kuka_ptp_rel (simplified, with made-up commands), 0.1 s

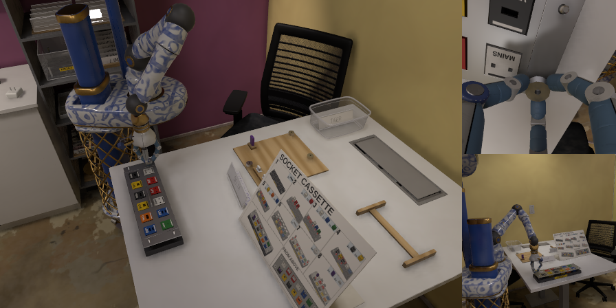R joints 29 49 -56 136 77 40 112, 123 -307 67, 0 -1 -100, -20 98 -1, 21, tips 0 -20 146, 16 8 145, -15 8 145. Torso joints 526. Base. Camera 514 -1331 962, -5 77 -64, 100 5 -2

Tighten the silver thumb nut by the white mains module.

PTP_REL {A1 0.03, A2 -0.07, A3 0.05, A4 0.00, A5 -0.01, A6 -0.08, A7 -0.41}
GRIP(6.3)
SET_thumb({thumb_x 0.0, thumb_y -2.7, thumb_z 1.1})
SET_index({index_x 2.1, index_y 1.0, index_z 0.6})
SET_middle({middle_x -1.2, middle_y 2.4, middle_z 1.1})
